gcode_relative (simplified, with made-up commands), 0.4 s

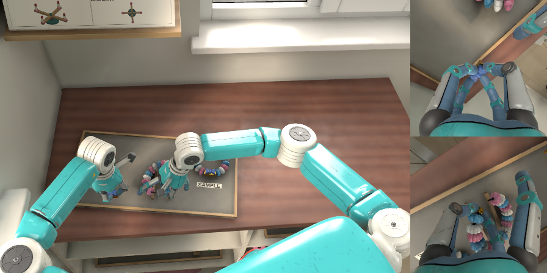R 475 106 65, 7 36 -93, 99 -13 2, 6, tips 0 -9 122, 76 0 122, 0 10 123, -76 0 122. L 516 252 97, 1 0 -100, -49 -87 -1, 26, tips 0 19 123, 11 0 122, 0 -21 122, -11 0 123. Base. Camera -18 250 1080, 50 -28 -82, -43 -90 4

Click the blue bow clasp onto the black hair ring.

T1 G91 G1 X-1.0 Y-4.4 Z-18.3 A-8.2 B1.1 C0.0 S0.0
T1 M100 (thumb) 0.0 -1.1 0.4
T1 M100 (middle) 0.0 1.0 1.0
T2 G91 G1 X0.0 Y0.0 Z0.0 A0.0 B0.0 C0.0 S11.7
